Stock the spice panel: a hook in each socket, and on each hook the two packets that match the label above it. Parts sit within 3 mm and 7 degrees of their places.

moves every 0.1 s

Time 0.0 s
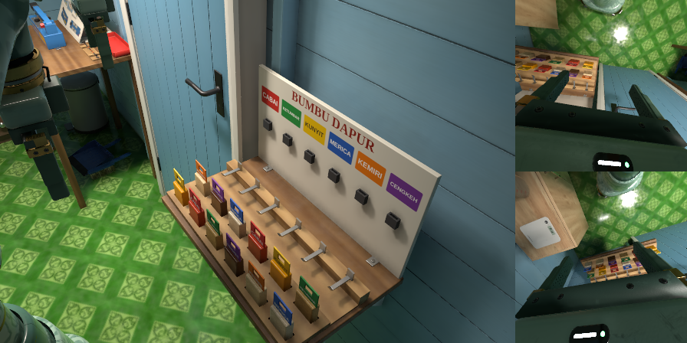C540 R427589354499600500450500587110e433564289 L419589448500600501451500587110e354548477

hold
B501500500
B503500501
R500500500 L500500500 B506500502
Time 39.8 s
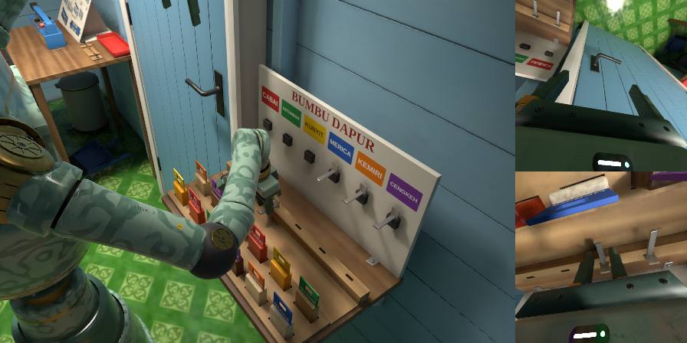C540 R504685432516598513445498583028e478633355 L452588505507597523431488572110e379549509

R500510499
R499506500
R499503500
hold
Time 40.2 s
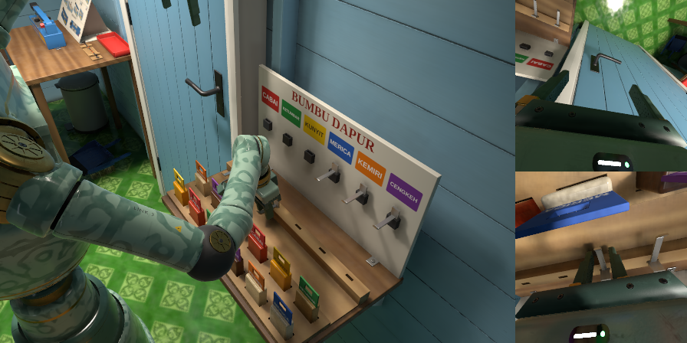C540 R504689432516598513444498583028e477634355 L452588505507597523431488572110e379549509

hold
R500499499500500500472
hold
hold
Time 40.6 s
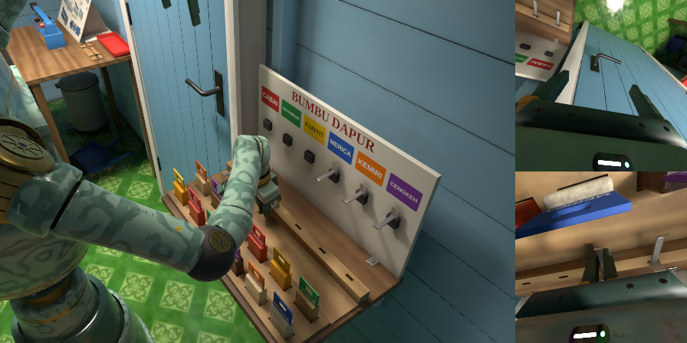C540 R504689432516598513444498583009e477634355 L452588505507597523431488572110e379549509

hold
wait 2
R500490500
R500479500
R500466501
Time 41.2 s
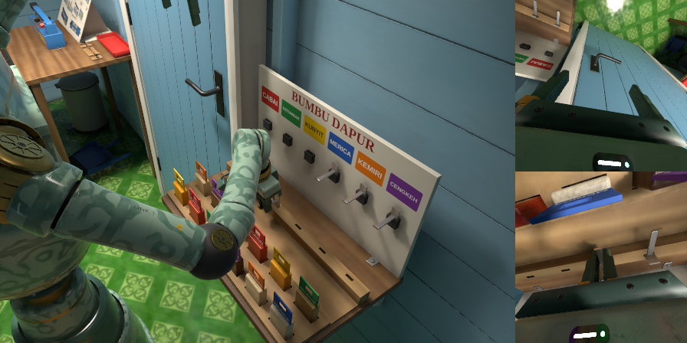C540 R504682432516598513444498583009e478633355 L452588505507597523431488572110e379549509

R502456503
R509453507
R516454511
R520455514
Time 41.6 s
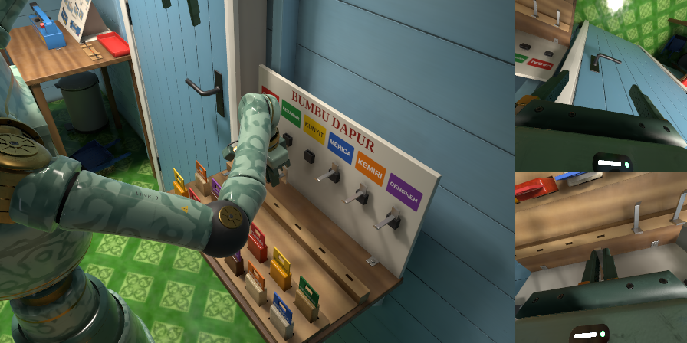C540 R509662436516598513444498583009e483623358 L452588505507597523431488572110e379549509

R523457516
R526462519500499500500
R527469520
R523484516
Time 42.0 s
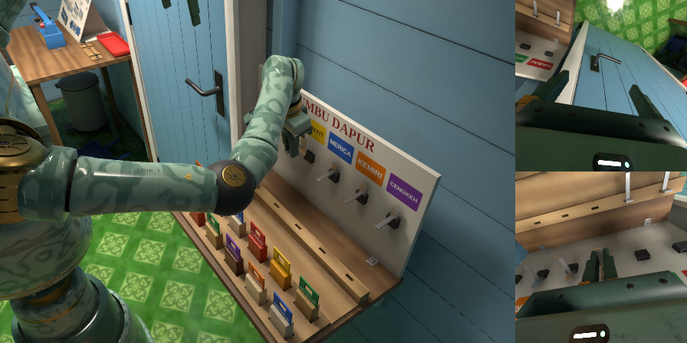C540 R521647444515598513443498582009e486612371 L452588505507597523431488572110e379549509

R517497512
R509502506
R503503502
R500503500
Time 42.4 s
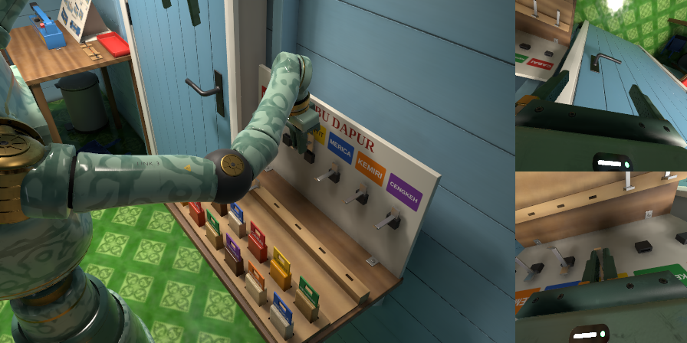C540 R524648446515598513443498582009e485610376 L452588505507597523431488572110e379549509

hold
R500501499
hold
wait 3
R499500500
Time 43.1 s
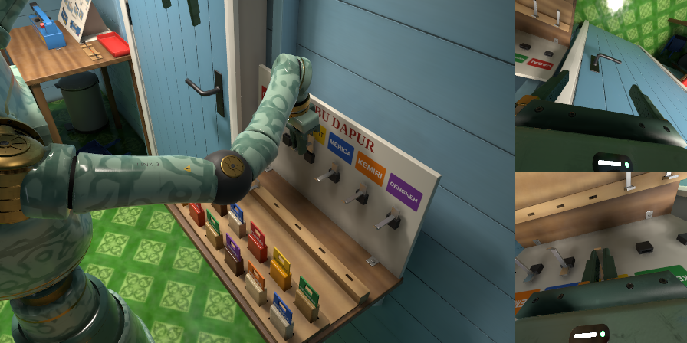C540 R524649446516598513443498582009e485611376 L452588505507597523431488572110e379549509

R499501500
R499501500
R499502499
R499502499
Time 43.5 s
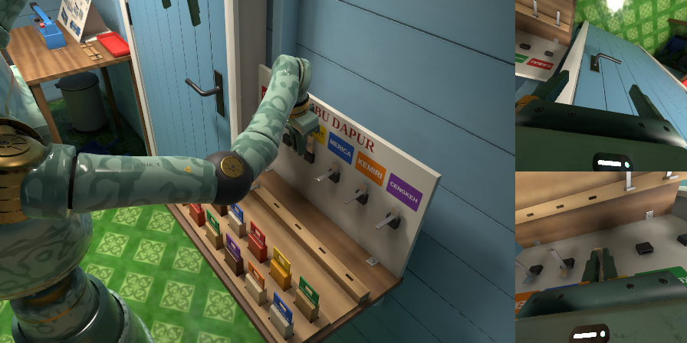C540 R524650446516598513443498582009e484611375 L452588505507597523431488572110e379549509

R500502500
R500502500
R499503500
R499504499
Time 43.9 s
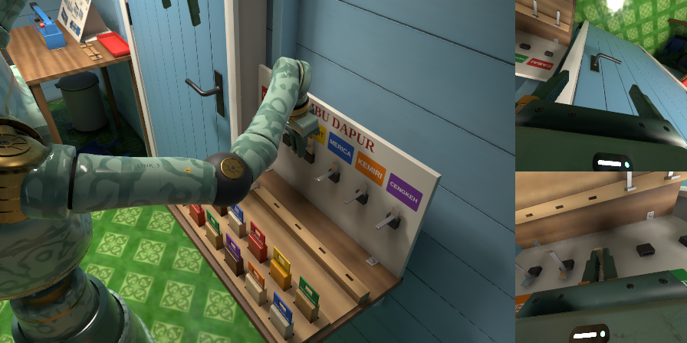C540 R524651446516598513443498582009e484612376 L452588505507597523431488572110e379549509

R500504499
R500505499
R499505500
R499505500
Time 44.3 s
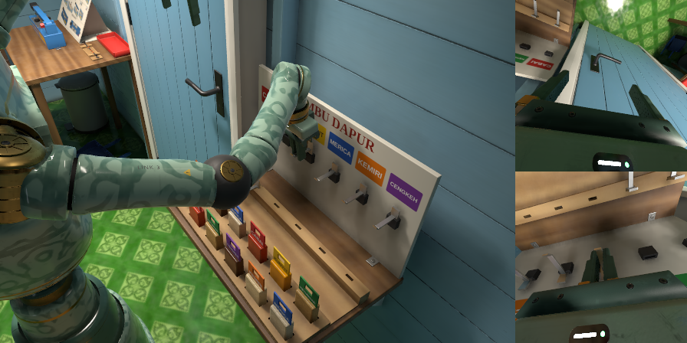C540 R524653446516598513443498582009e484613375 L452588505507597523431488572110e379549509

R499504500
R500504499
R500505499
hold
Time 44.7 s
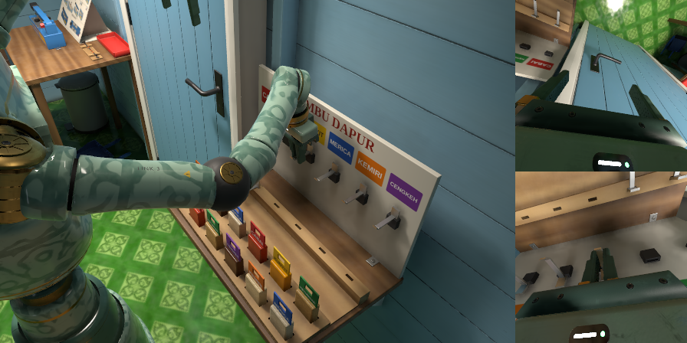C540 R524655446516598513443498582009e484614375 L452588505507597523431488572110e379549509

R499501500
hold
hold
R499500500500500500519
hold
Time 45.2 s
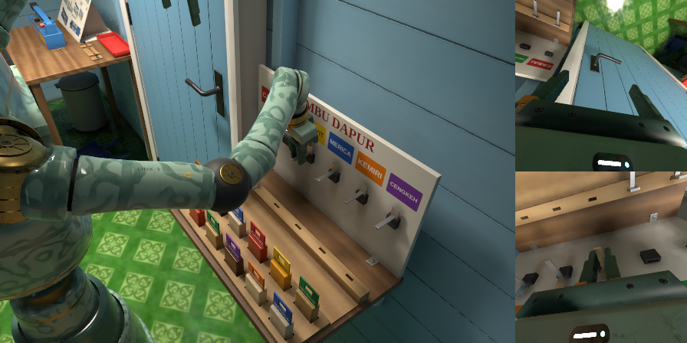C540 R524656446516598513443498582015e484614375 L452588505507597523431488572110e379549509

hold
hold
R498499498
R491499493
R482500489
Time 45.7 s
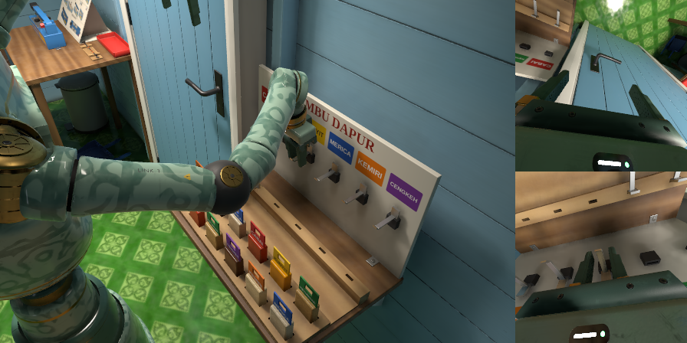C540 R522656445516598513443498582028e484615373 L452588506507597523431488572110e379549509

R470502487
R461508491
R459516505
R461524517500501500500
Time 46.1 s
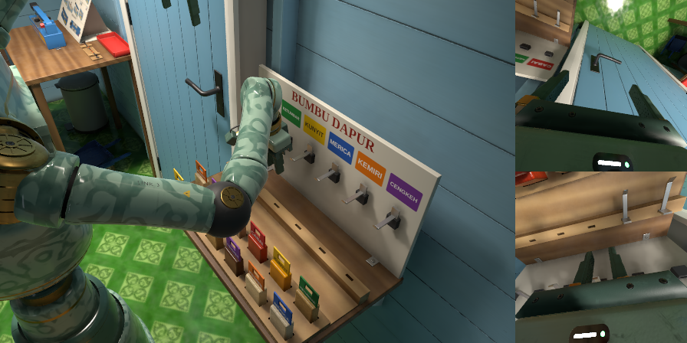C540 R507660443516598513443498582028e484620366 L452588505507597523431488572110e379549509

R463528521e487520516
R467530518
R475531511
R485529504500500499500
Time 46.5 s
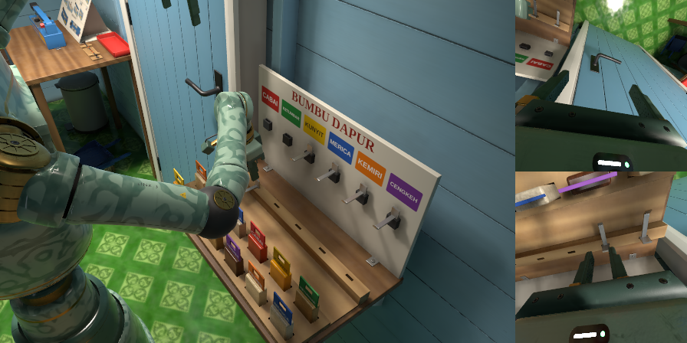C540 R494674451517598513444499583028e478628372 L452588505507597523431488572110e379549509

R492521501
R497513500
R499505499
hold
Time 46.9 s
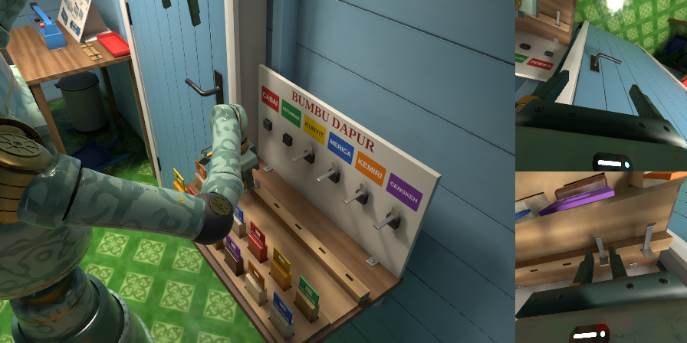C540 R492680451517598513444499583028e476632372 L452588505507597523431488572110e379549509

hold
R500508500
R500515499500500501500
R499516499
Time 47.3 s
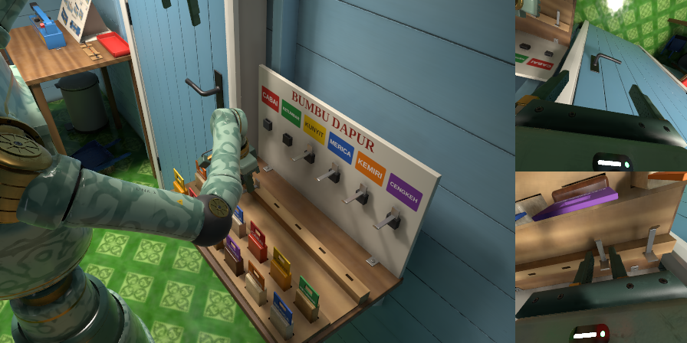C540 R492684451517598513444499583028e475633372 L452588505507597523431488572110e379549509

R499513499
R499510500
R499507500
hold
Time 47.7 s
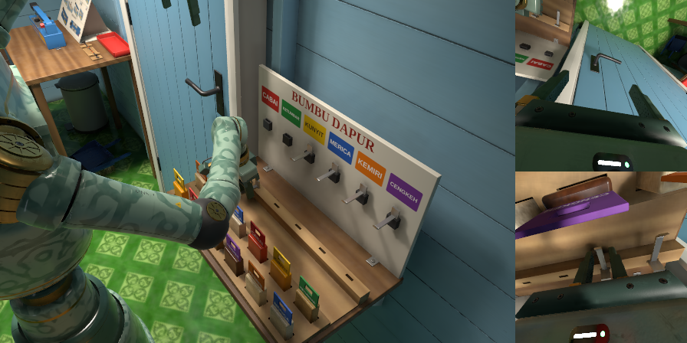C540 R491689451516598513444498583028e474635372 L452588505507597523431488572110e379549509

hold
R500499499501500500472
hold
hold
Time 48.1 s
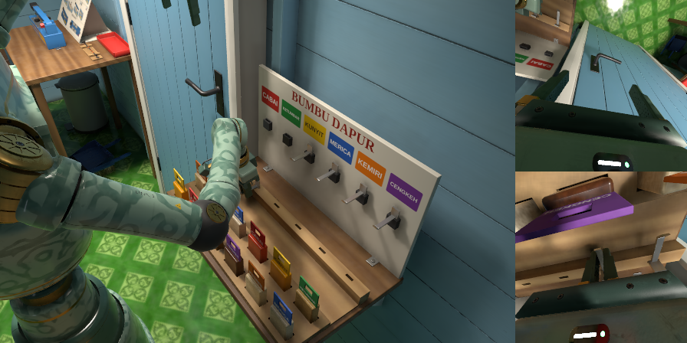C540 R491689451516598513444498583010e474635371 L452588505507597523431488572110e379549509

hold
hold
hold
R500490500
R500479500
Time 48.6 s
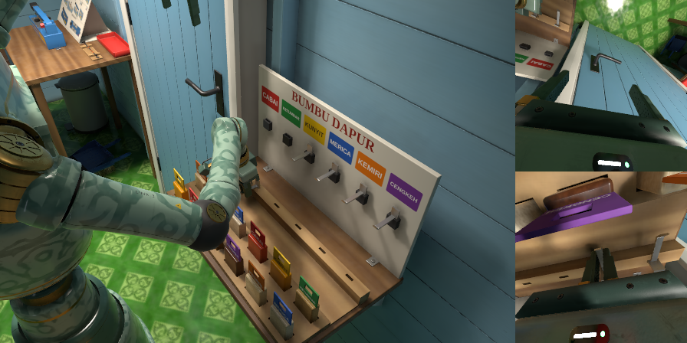C540 R491687451516598514444498583009e474635371 L452588505507597523431488572110e379549509

R501466501
R503457502
R509453506
R515453511
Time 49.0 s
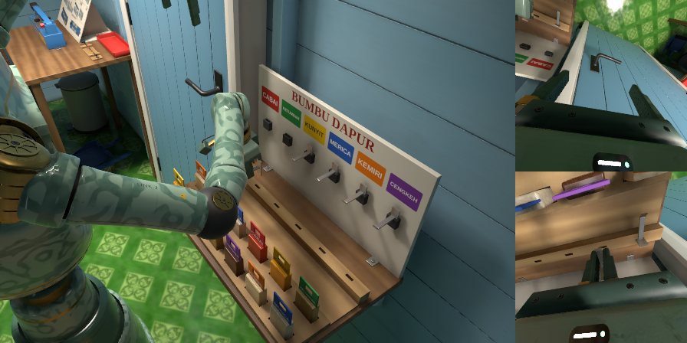C540 R493670452516598514444498583009e479627373 L452588505507597523431488572110e379549509

R520454514
R523457516
R525462518500499500500
R526469519
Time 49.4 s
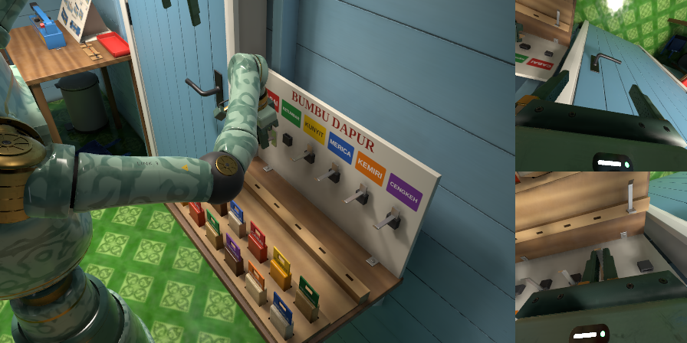C540 R504651459515598513443498582009e481614383 L452588505507597523431488572110e379549509

R523484516
R518497512
R510502507
R503502502
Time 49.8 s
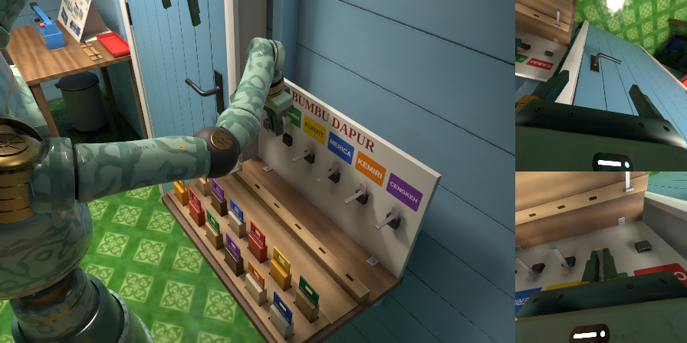C540 R511648465515598514443497582009e478609391 L452588506507597523431488572110e379549509

R500503499
hold
R500501500
hold
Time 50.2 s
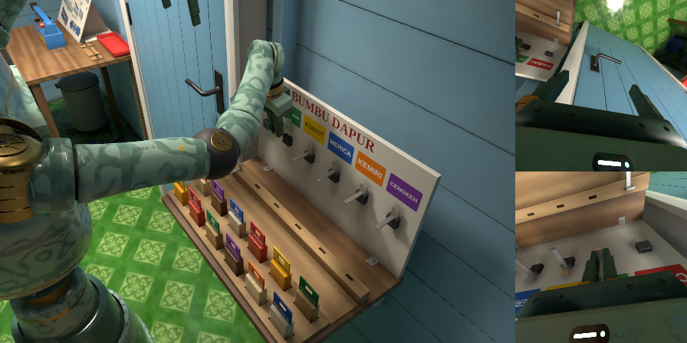C540 R512649465516598514443498582009e478609390 L452588505507597523431488572110e379549509

R499500500
hold
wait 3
R499500499
R498501498
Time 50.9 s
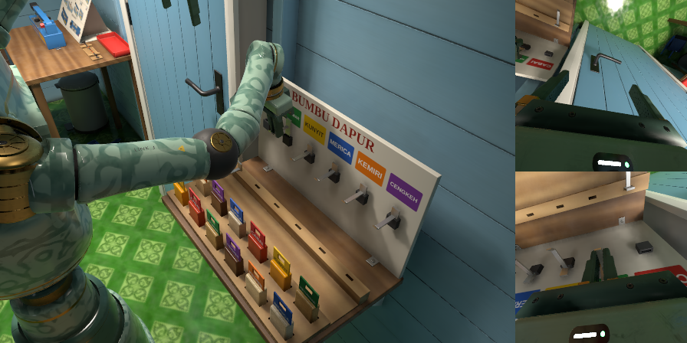C540 R511649465516598514443498582009e478610390 L452588505507597523431488572110e379549509

R499502499
R500502500
R499502500
R499502499
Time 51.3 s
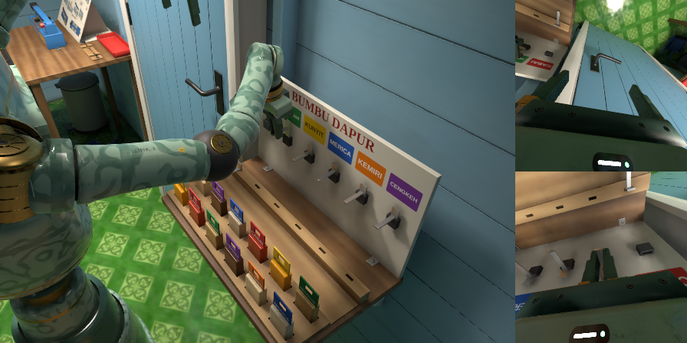C540 R511650465516598514443498582009e478610390 L452588505507597523431488572110e379549509

R499502499
R499503499
R499505499499500501500
R499506499
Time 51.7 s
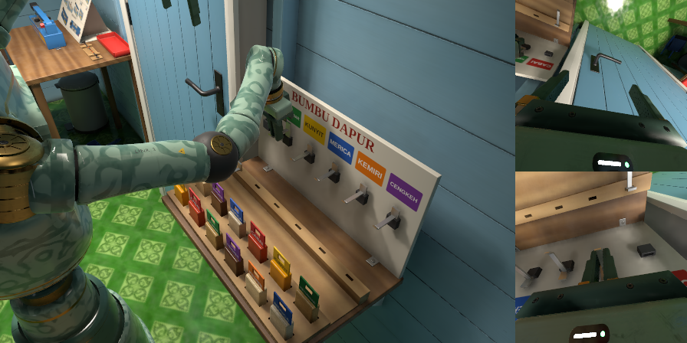C540 R511652465516598514443498582009e478611390 L452588506507597523431488572110e379549509

R499505499
R499505499
R499505499
R499505499
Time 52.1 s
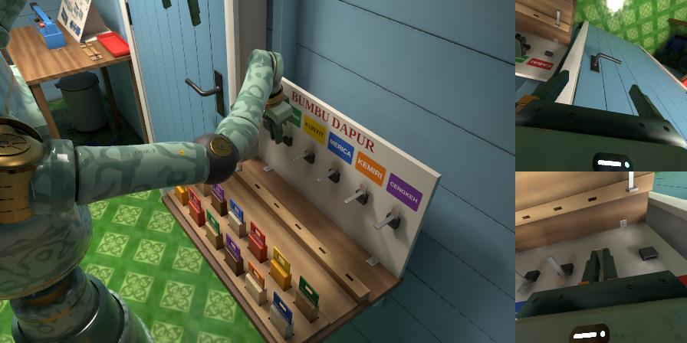C540 R512654465516598514443497582009e478612390 L452588505507597523431488572110e379549509

R499505499
R499505499
R499504499
hold
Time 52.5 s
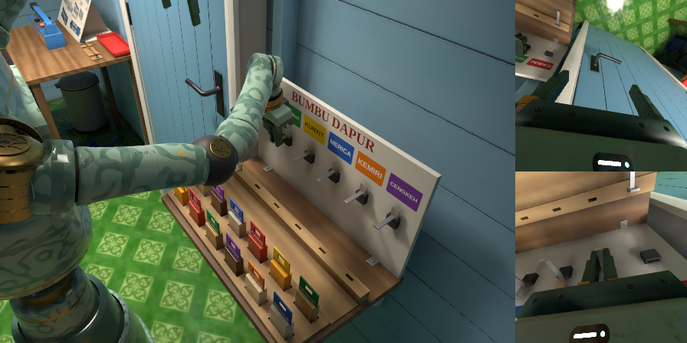C540 R512656465516598514443498582009e478613390 L452588505507597523431488572110e379549509

hold
R500499500500500500500
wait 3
R499499499500500500519
hold
hold
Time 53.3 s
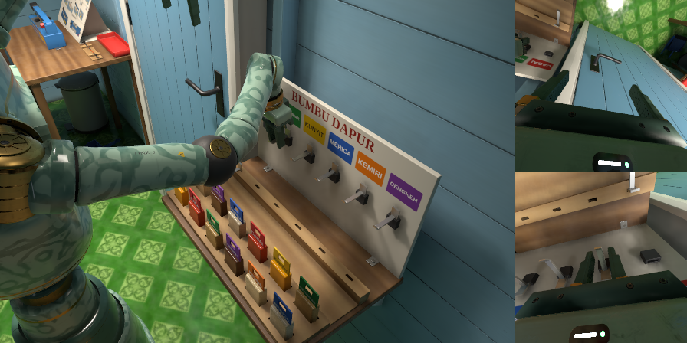C540 R511656465516598514443498582028e478613390 L452588505507597523431488572110e379549509

R500500500
R499500499
R492499494
R483500489
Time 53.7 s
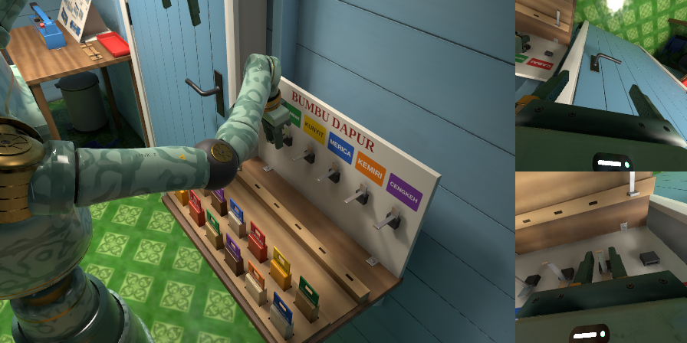C540 R509656463516598514443498582028e478614388 L452588506507597523431488572110e379549509

R472503488
R462507490
R460514502
R461522515499501501500
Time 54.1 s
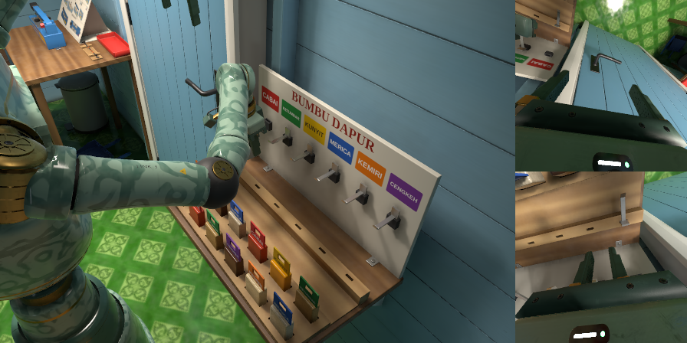C540 R493661462516598514444498583028e478620383 L452588505507597523431488572110e379549509

R462527521
R466530520500501500500
R474531512
R483530505
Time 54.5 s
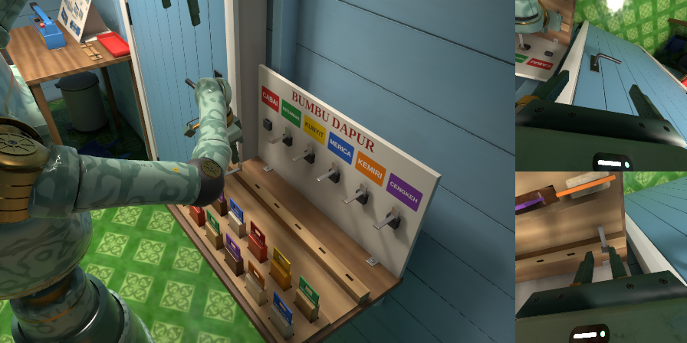C540 R480675469516598512445498583028e471626390 L452588505507597523431488572110e379549509

R492523501
R497514500
R498506500
hold
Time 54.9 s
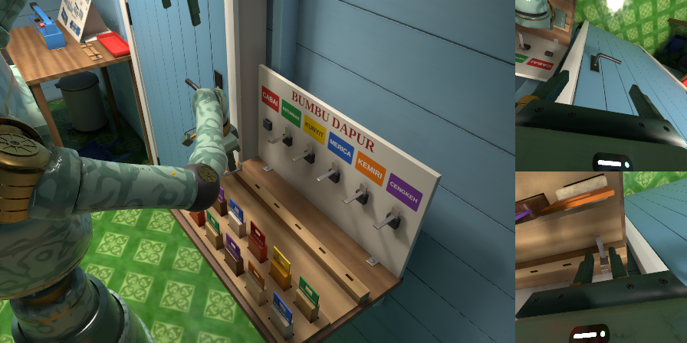C540 R479680470516598513445498583028e469630390 L452588505507597523431488572110e379549509

hold
hold
R500507499500500499500
R500515499
R500516499
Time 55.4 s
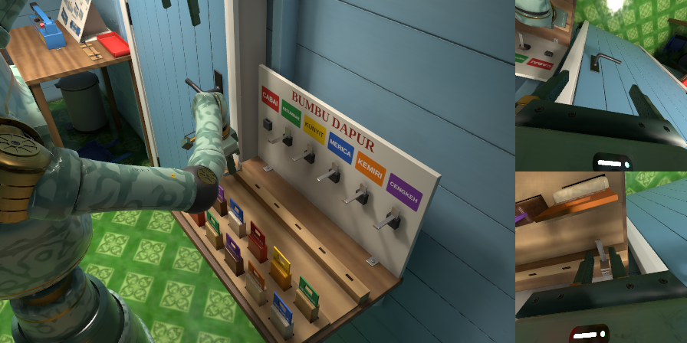C540 R479683469516598513445498583028e468631390 L452588505507597523431488572110e379549509

R500513500
R500510500
R499506499
R499502499
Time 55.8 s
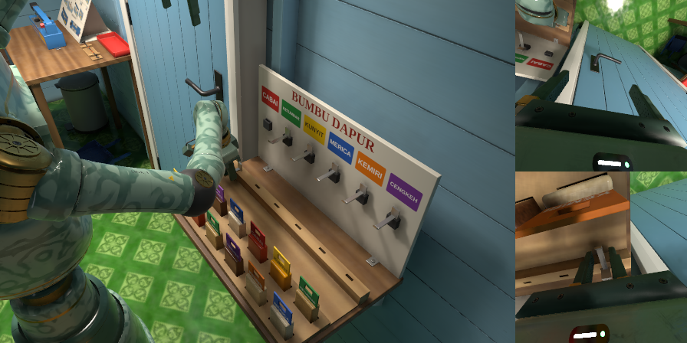C540 R479688469517598513445499583028e467633390 L452588505507597523431488572110e379549509

hold
hold
R500500500500500500472
hold
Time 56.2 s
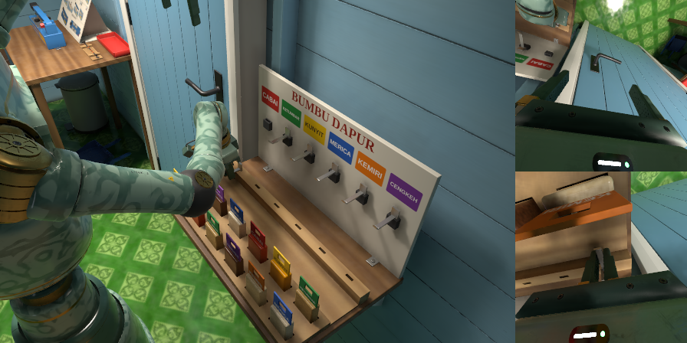C540 R479689469517598513445499583009e467633390 L452588505507597523431488572110e379549509

hold
hold
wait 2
R499490500
R500479500
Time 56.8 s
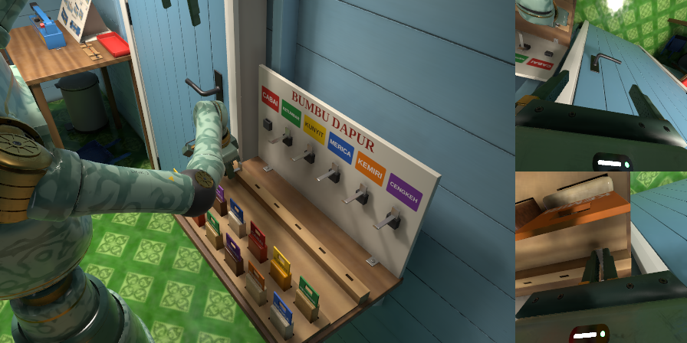C540 R479688469517598513445499583009e467633390 L452588505507597523431488572110e379549509

R501466500
R502457501
R509453506
R515453511
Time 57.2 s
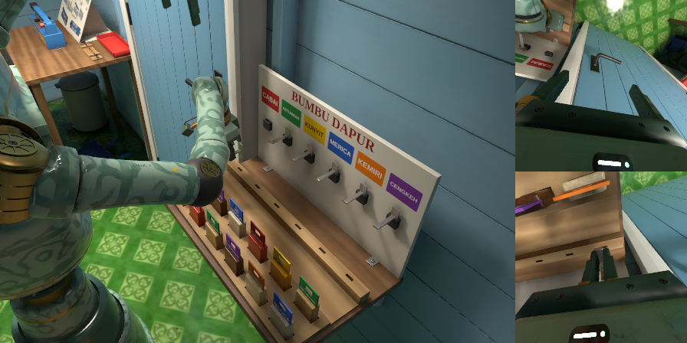C540 R481670470517598513445498583009e471625392 L452588505507597523431488572110e379549509

R519454514500499500500
R522457516
R525462518
R526469519500499500500
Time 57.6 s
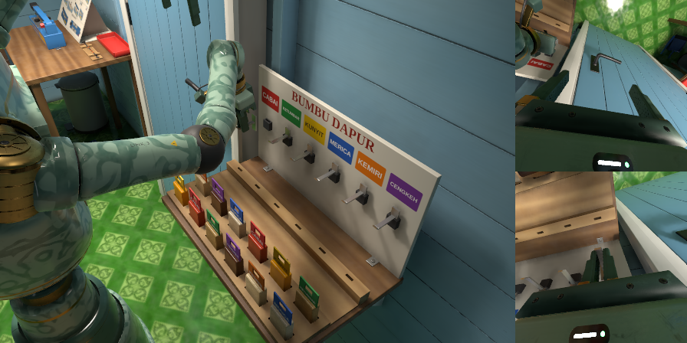C540 R491651477516598513444498583009e471612400 L452588505507597523431488572110e379549509

R523483516
R518497512
R510502507
R503502502
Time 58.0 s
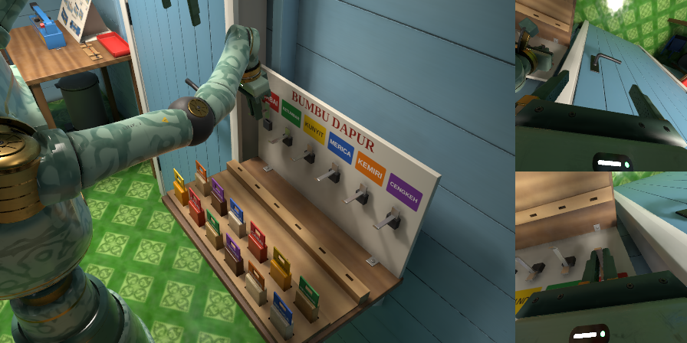C540 R499647483515598513443498582009e466604408 L452588506507597523431488572110e379549509

R500503499500500499500
hold
R500501500
hold
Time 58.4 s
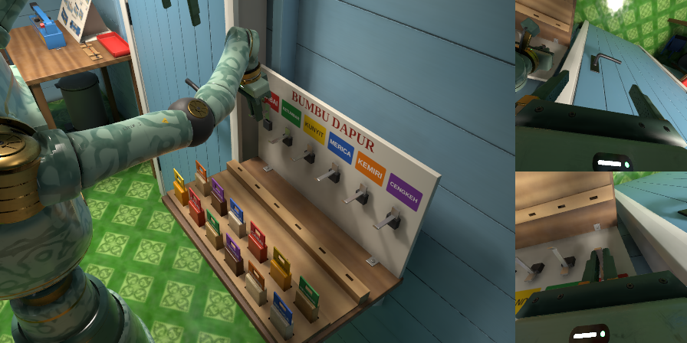C540 R499649483516598513443498582009e466604408 L452588505507597523431488572110e379549509

hold
hold
R499500500
R499501500
R499502500
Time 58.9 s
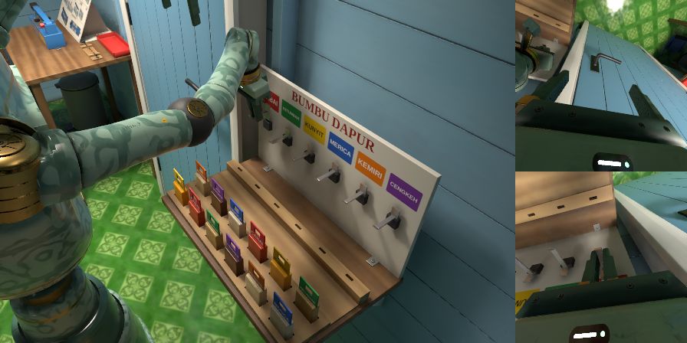C540 R499649483516598513443498582009e466604408 L452588505507597523431488572110e379549509

R500502500
R500502500
R499502499
R499502499
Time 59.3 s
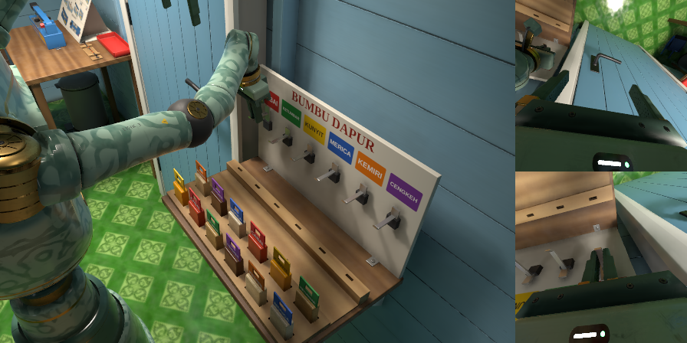C540 R499650483517598513443498582009e466605408 L452588505507597523431488572110e379549509

R500502499
R499503500
R499504500
R499504499
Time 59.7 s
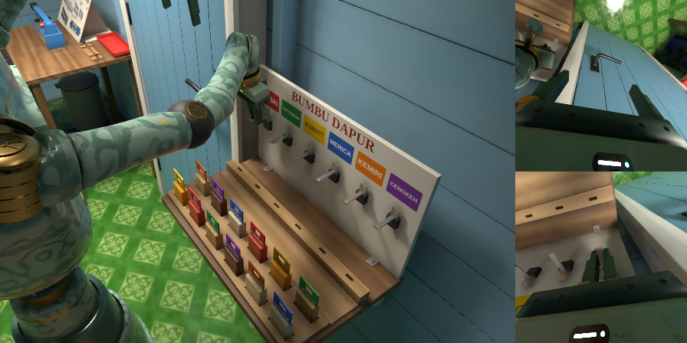C540 R499652483516598513443498582009e466606408 L452588505507597523431488572110e379549509

R500505499
R499505499
R499504500
R499505500
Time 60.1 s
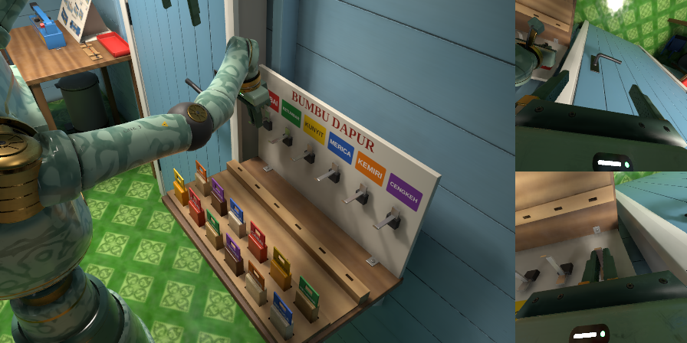C540 R499654483516598513443498582009e466607408 L452588505507597523431488572110e379549509

R499505499
R499504499
R499503499
hold
hold
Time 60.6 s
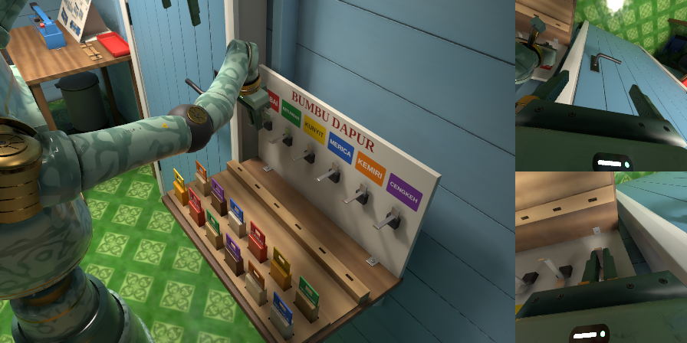C540 R499656483517598513443498582009e465608408 L452588505507597523431488572110e379549509

R499501499500500500519
hold
hold
hold
hold
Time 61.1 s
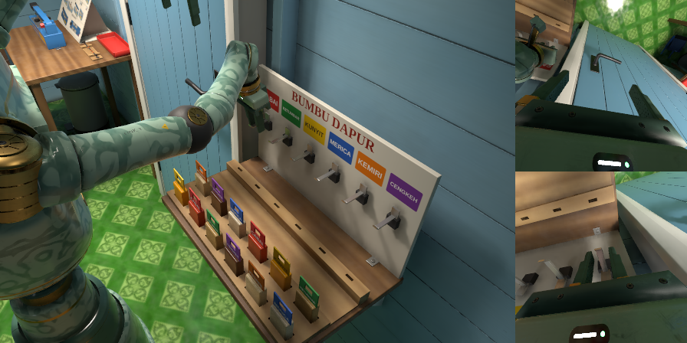C540 R499657483517598513443498582028e466608408 L452588505507597523431488572110e379549509

R495498496
R487498491
R477499484
R467501477501500499540e517520471
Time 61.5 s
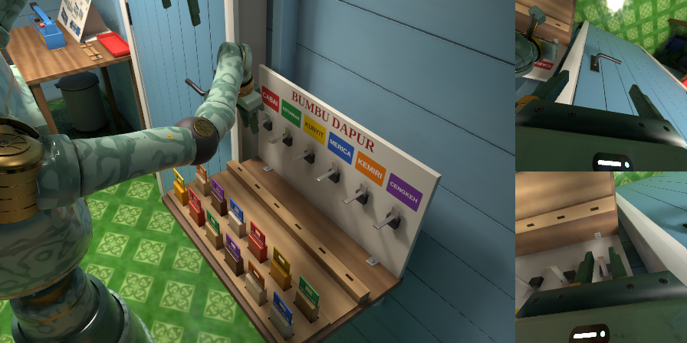C540 R493656479517598514443498582028e469613402 L452588505507597523431488572110e379549509

R462505473502501498540
R460509472502501497522
R460512472502501496500
R460514473502501497500
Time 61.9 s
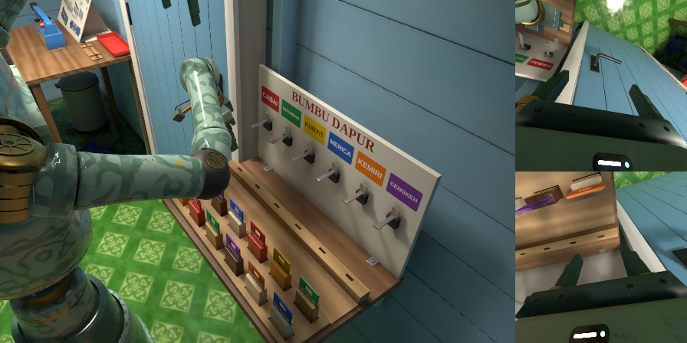C540 R475660467523596517444498583071e475622388 L452588505507597523431488572110e379549509

R464515475502500498500
R469516478501500498500
R478513485
R487509491
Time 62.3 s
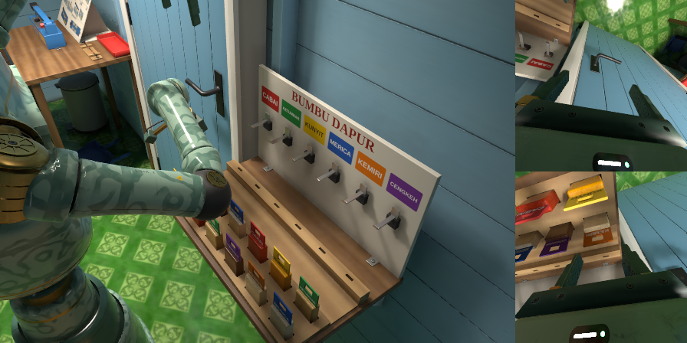C540 R462666458526595519444499583071e475627382 L452588505507597523431488572110e379549509

R493505495
hold
hold
hold
